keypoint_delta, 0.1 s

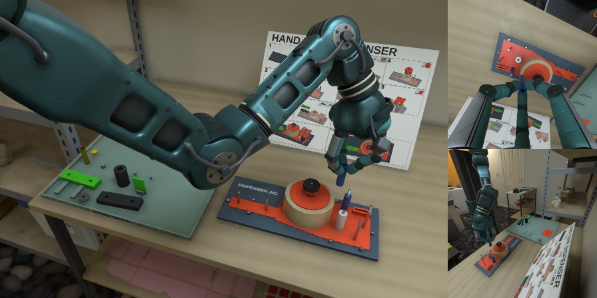R 226 444 494, -1 100 0, -88 -1 48, 9, tips 0 -12 152, 11 7 153, -11 6 152. Base. Camera 614, -1 63 78, 100 1 0

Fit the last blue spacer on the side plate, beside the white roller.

R544502482493501502511501496t500510495i485491491m513493492 B500500500
